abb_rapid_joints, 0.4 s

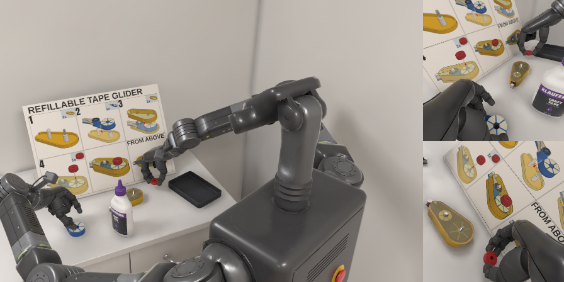R joints 103 39 -117 95 -116 46 -119, 574 -169 40, 0 0 -100, 98 18 0, 18, tips 14 30 124, 24 62 125, 6 62 126, -10 43 56, -22 41 51. L joints 64 19 -36 51 85 -83 -19, 583 108 47, -40 -37 -84, -69 72 2, 35, tips 15 -12 124, 15 -81 125, 6 -44 74, -10 -40 66, -21 -39 60. Torso joints 310. Camera -331 612 894, 56 -65 -51, -73 -68 5
T_ROB_R: MoveAbsJ [103.3,39.2,-116.5,94.8,-116.1,46.2,-119.2], vmax, fine, tool0;
T_ROB_R: g_MoveTo 17.6;
T_ROB_R: Set_thumb [14.4,29.5,123.9];
T_ROB_R: Set_index [24.0,61.9,125.3];
T_ROB_R: Set_middle [6.1,62.3,125.5];
T_ROB_R: Set_ring [-10.0,43.1,55.7];
T_ROB_R: Set_little [-21.7,41.4,50.7];
T_ROB_L: MoveAbsJ [63.8,19.4,-36.4,51.3,85.2,-83.3,-18.9], vmax, fine, tool0;
T_ROB_L: g_MoveTo 34.8;
T_ROB_L: Set_thumb [14.9,-12.4,124.3];
T_ROB_L: Set_index [14.6,-80.8,125.4];
T_ROB_L: Set_middle [6.3,-43.6,74.4];
T_ROB_L: Set_ring [-9.8,-40.0,66.2];
T_ROB_L: Set_little [-21.4,-39.3,59.6];
Set_torso [310.1];

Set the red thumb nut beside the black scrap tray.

T_ROB_R: MoveAbsJ [100.7,38.5,-117.0,93.9,-119.2,45.1,-117.3], vmax, fine, tool0;
T_ROB_R: g_MoveTo 2.7;
T_ROB_R: Set_thumb [15.2,44.4,119.6];
T_ROB_R: Set_index [22.6,54.9,123.2];
T_ROB_R: Set_middle [6.1,52.3,120.5];
T_ROB_R: Set_ring [-10.2,43.4,55.5];
T_ROB_R: Set_little [-21.3,41.4,50.7];
T_ROB_L: MoveAbsJ [63.7,19.4,-36.4,51.3,85.2,-83.3,-19.0], vmax, fine, tool0;
T_ROB_L: g_MoveTo 35.1;
T_ROB_L: Set_thumb [15.0,-12.5,124.3];
T_ROB_L: Set_index [14.6,-81.0,125.4];
T_ROB_L: Set_middle [6.3,-43.7,74.4];
T_ROB_L: Set_ring [-9.8,-40.0,66.3];
T_ROB_L: Set_little [-21.6,-38.8,59.9];
